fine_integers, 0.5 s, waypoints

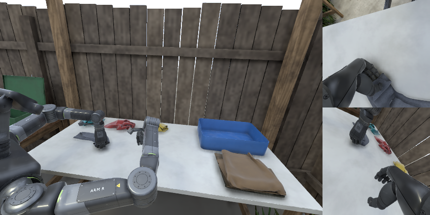R 594 -217 113, 0 0 -100, 51 86 0, 58, tips 15 10 124, 21 83 125, 4 83 125, -13 83 122, -28 86 109. L 544 129 21, 30 49 -82, 43 70 57, 16, tips 15 -29 124, 21 -62 125, 4 -59 125, -13 -59 122, -28 -61 109. Base. Camera 18 -696 641, 80 49 -35, 53 -84 4
59393,-21734,11273,8366,30267,0,5801,1505,1029,12393,2101,8321,12524,422,8341,12531,-1252,8313,12157,-2753,8581,10880,54419,12948,2083,7770,27460,8618,1581,1550,-2939,12431,2074,-6162,12524,391,-5878,12531,-1273,-5871,12176,-2808,-6054,10918,0,0,0

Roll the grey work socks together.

59388,-21733,11274,8365,30269,0,5813,1526,1009,12394,2105,8329,12526,420,8301,12498,-1234,8245,12150,-2744,8588,10877,54630,13330,1675,7770,27457,8624,0,1533,-3887,12452,2076,-5250,12542,388,-4849,12555,-1279,-4793,12189,-2749,-5086,10925,6,11,0
